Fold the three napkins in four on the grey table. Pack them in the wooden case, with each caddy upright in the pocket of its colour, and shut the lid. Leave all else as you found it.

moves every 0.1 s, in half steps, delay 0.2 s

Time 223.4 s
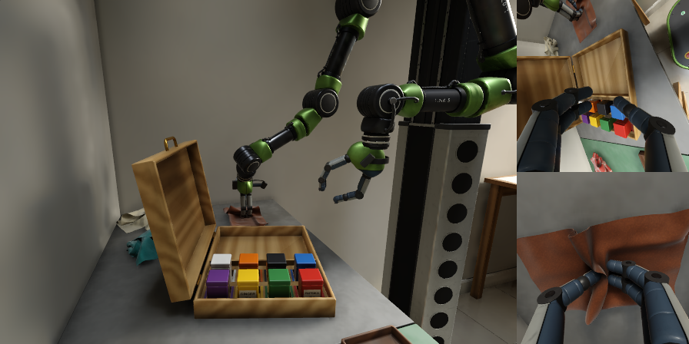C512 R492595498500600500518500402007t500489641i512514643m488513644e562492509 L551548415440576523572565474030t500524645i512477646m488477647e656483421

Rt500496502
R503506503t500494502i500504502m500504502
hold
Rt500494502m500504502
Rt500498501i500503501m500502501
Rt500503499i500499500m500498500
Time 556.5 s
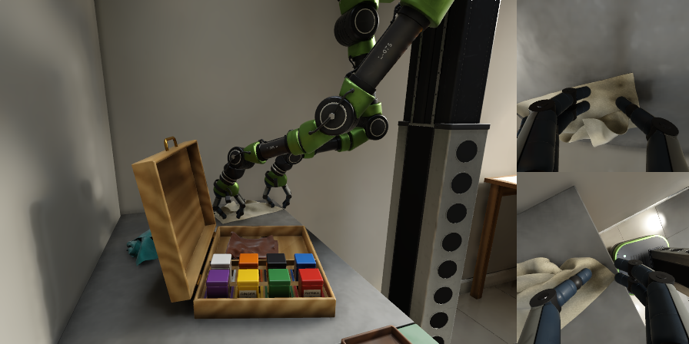C512 R526593522512597519599490492032t500475645i512524647m488524647e618514528 L479593493511596526401513494035t500527645i512475646m488474646e559502439

L521504476t500500501
Rt500499501 L528506467497500499500
L533508461
L536508459
Rt500499501 L540506458
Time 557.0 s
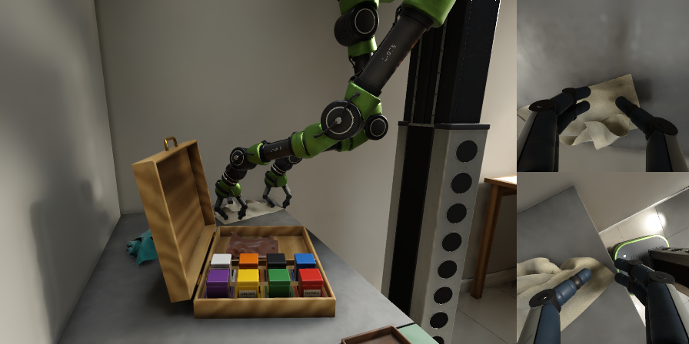C512 R526593522512597519599490492032t500475645i512524647m488524647e618514528 L481593490510596526401512494035t500527646i512475646m488474646e562504436

L543506459497500497500
L543506461
L544506463496498495500
Rt500498500 L545506465496498495500
L547506466494498496500
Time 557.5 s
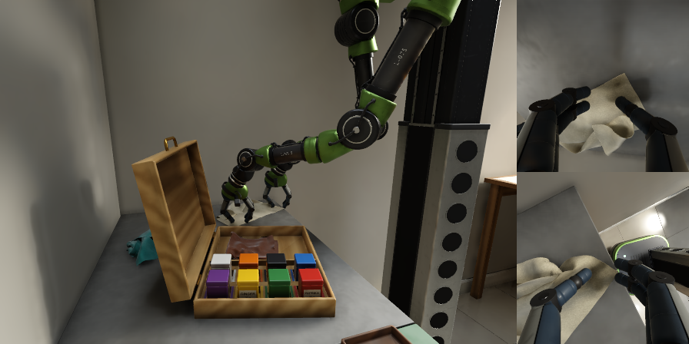C512 R526593522512597519599490492032t500475646i512524647m488524647e618514528 L487593483510596525401512494035t500527646i512475646m488474646e571510430

L548506468
L551506469494498496500
L551506471
L552506473496498495500
L553506475496498495500
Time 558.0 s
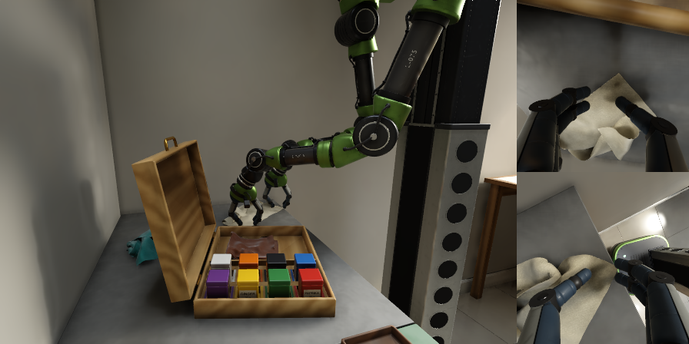C512 R526593522512597519599490492032t500475645i512524647m488524647e618514528 L496593476510597522401513492035t500527646i512475646m488474646e580514426

L554506479
L555506481497498497500
Rt500498501 L553506481497498497500
L548506485497498497500
L540506488
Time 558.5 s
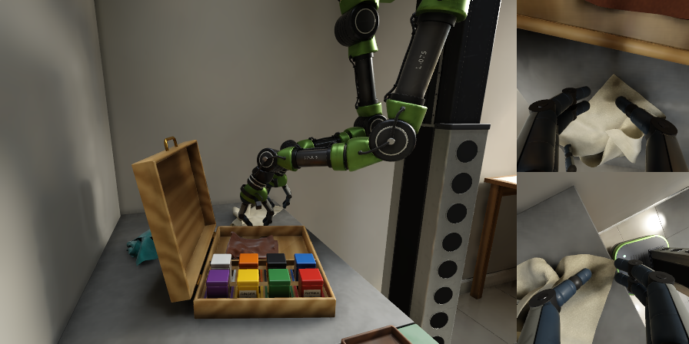C512 R526593522512597519599490492032t500475645i512524647m488524647e618514528 L505593472511597521401513491035t500527646i512475646m488474646e588516421

hold
L517506494499500496500
Lt500500499
Rt500499501
hold
